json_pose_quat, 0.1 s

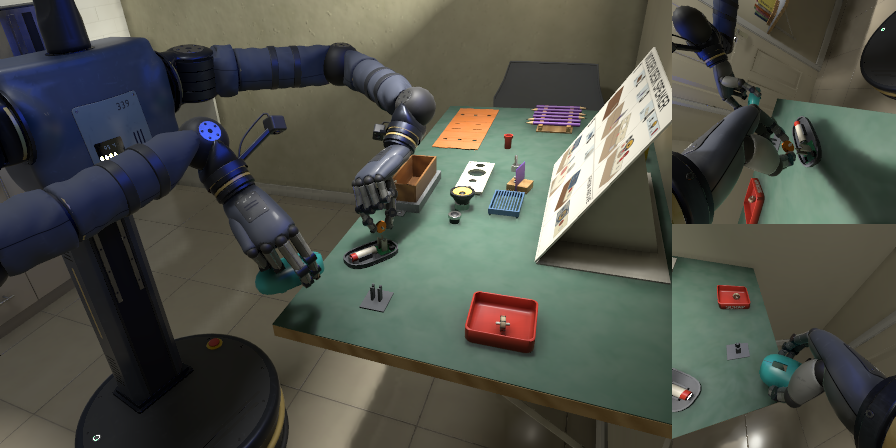R 532 -8 90, 13 28 -95, 91 -41 0, 50, tips 15 14 124, 23 77 125, 6 79 126, -10 43 56, -22 42 51. L 539 200 57, 31 -28 -91, 40 91 -15, 9, tips 15 -30 124, 15 -62 125, 7 -45 63, -10 -43 56, -22 -42 51. Camera 965 -441 491, -56 68 -49, 80 59 -9
{"right": {"position": [0.532, -0.008, 0.090], "rotation": [0.086, -0.829, -0.536, -0.133], "gripper": 0.050, "thumb": [0.015, 0.014, 0.124], "index": [0.023, 0.077, 0.125], "middle": [0.006, 0.079, 0.126], "ring": [-0.010, 0.043, 0.056], "little": [-0.022, 0.042, 0.051]}, "left": {"position": [0.539, 0.200, 0.057], "rotation": [0.181, 0.187, 0.959, -0.111], "gripper": 0.009, "thumb": [0.015, -0.030, 0.124], "index": [0.015, -0.062, 0.125], "middle": [0.007, -0.045, 0.063], "ring": [-0.010, -0.043, 0.056], "little": [-0.022, -0.042, 0.051]}}

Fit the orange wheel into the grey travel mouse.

{"right": {"gripper": 0.034, "thumb": [0.018, 0.045, 0.117], "index": [0.022, 0.060, 0.122], "middle": [0.006, 0.064, 0.122], "ring": [-0.011, 0.042, 0.056]}, "left": {"position": [0.540, 0.201, 0.053], "rotation": [0.177, 0.192, 0.959, -0.107], "gripper": 0.000, "thumb": [0.016, -0.042, 0.121], "index": [0.017, -0.051, 0.122], "middle": [0.007, -0.045, 0.062], "ring": [-0.010, -0.044, 0.056], "little": [-0.021, -0.041, 0.052]}}
